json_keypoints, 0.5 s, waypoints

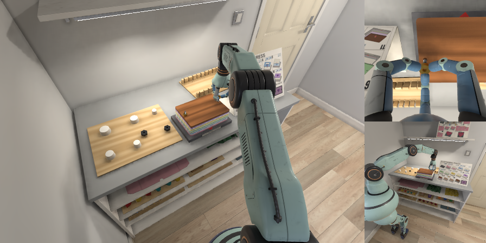R 604 -330 987, 1 -1 -100, 47 88 0, 16, tips 0 -18 132, 14 8 132, -13 7 132. Base. Head -27 46. Camera 42 174 1561, 62 -31 -72, -45 -89 0
{"arm": {"points": [602.5, -329.1, 1106.8, 595.2, -345.9, 986.9, 612.2, -313.9, 986.8], "thumb": [0.0, -17.6, 131.6], "index": [14.2, 7.9, 131.7], "middle": [-12.7, 6.9, 132.0]}, "base": [0.0, 0.0, 0.000], "head": [-0.469, 0.806]}

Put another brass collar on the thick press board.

{"arm": {"points": [602.6, -330.4, 1102.3, 598.3, -339.5, 982.2, 608.5, -320.2, 982.3], "thumb": [0.0, -13.6, 129.3], "index": [7.9, 4.5, 127.5], "middle": [-7.3, 3.3, 128.7]}, "base": [0.2, -0.2, 0.000], "head": [-0.469, 0.808]}
